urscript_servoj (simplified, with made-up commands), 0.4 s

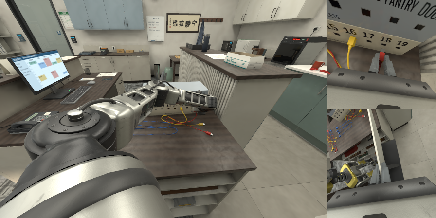R joints 132 65 -123 81 -41 88 -35, 452 -323 330, 4 58 -81, 77 -54 -35, 4. L joints 77 40 -98 61 41 -71 98, 617 443 67, 35 62 -70, 87 -50 0, 14. Torso joints 461. Base. Head 55 35. Camera 91 72 502, 47 67 -57, 82 -57 0
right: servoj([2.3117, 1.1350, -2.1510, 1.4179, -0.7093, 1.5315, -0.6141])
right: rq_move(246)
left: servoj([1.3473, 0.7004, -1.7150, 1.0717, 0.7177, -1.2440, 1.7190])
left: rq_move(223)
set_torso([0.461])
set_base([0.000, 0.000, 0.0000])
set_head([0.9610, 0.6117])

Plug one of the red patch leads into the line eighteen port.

right: servoj([2.3114, 1.1332, -2.1499, 1.4123, -0.7028, 1.5383, -0.6128])
right: rq_move(255)
left: servoj([1.3432, 0.6971, -1.7137, 1.0590, 0.7167, -1.2319, 1.7127])
left: rq_move(255)
set_base([0.000, 0.000, 0.0001])
